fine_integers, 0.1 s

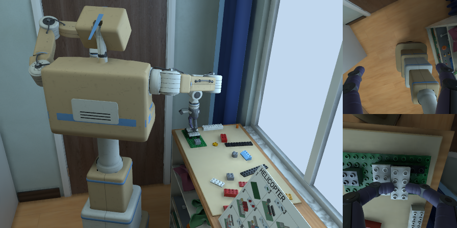R 412 -374 919, 0 0 -100, 93 37 0, 17, tips 0 -17 130, 0 16 131. L 374 166 1181, 0 0 -100, 0 -100 0, 126, tips 0 75 146, 0 -74 147. Base. Camera -1191 -436 1857, 88 10 -46, 13 -99 3
41247,-37404,91902,-17582,-26032,3,1676,0,-1698,12977,0,1638,13073,37395,16640,118149,-31403,-2,34,12610,0,7456,14601,0,-7406,14654,0,0,0

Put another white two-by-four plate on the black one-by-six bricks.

41188,-37499,91718,-17597,-26056,118,208,0,-807,12456,0,207,12330,37381,16650,118154,-31404,-4,24,12610,0,7458,14600,0,-7410,14652,-22,7,-6
